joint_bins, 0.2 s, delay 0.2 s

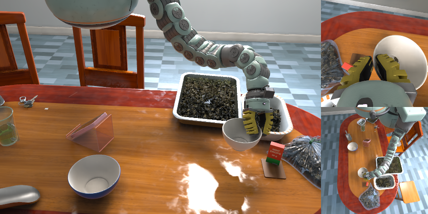R joints 46 13 -10 18 -49 -27 -150, 574 -404 139, 2 -72 -70, -96 -21 19, 6. Torso joints 615. Camera 338 -1132 736, -6 81 -58, 100 8 0

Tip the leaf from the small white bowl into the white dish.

121 129 121 130 129 123 146 0 128
